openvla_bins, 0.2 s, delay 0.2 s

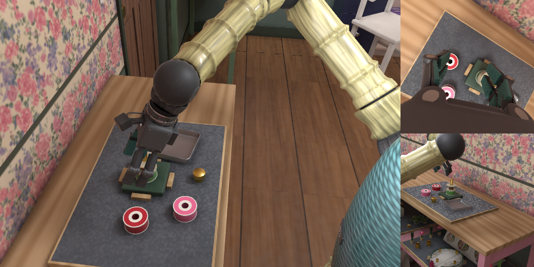R -145 71 777, -44 72 54, -13 -65 75, 78. Camera 730, 2 -75 -66

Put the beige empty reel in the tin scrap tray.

129 121 156 129 134 134 178
